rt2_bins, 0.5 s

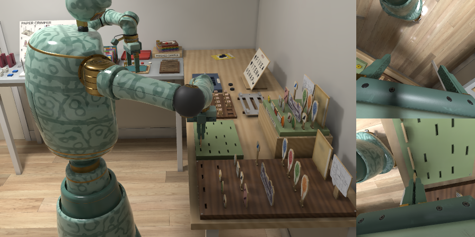R 424 -264 65, 0 0 -100, 91 -42 0, 3. L 319 222 221, 0 0 -100, 0 100 0, 110. Base. Camera -122 -1271 748, 36 81 -47, 91 -42 -2

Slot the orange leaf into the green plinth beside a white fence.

0 128 128 111 128 128 128 255 128 128 128 128 128 128 0 128 128 128
